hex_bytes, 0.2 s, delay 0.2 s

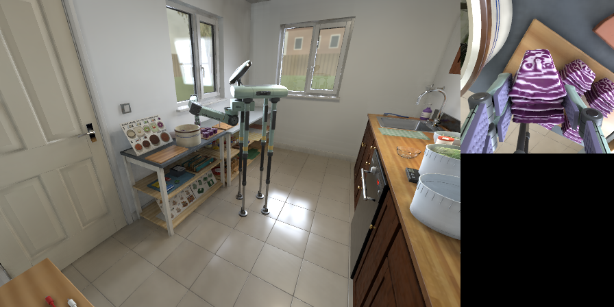R -341 520 1986, 9 100 1, -5 0 100, 52. Base. Camera 1467, 0 41 91, 100 1 0

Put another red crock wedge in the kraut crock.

9537467127AC8023D5AB0800800800
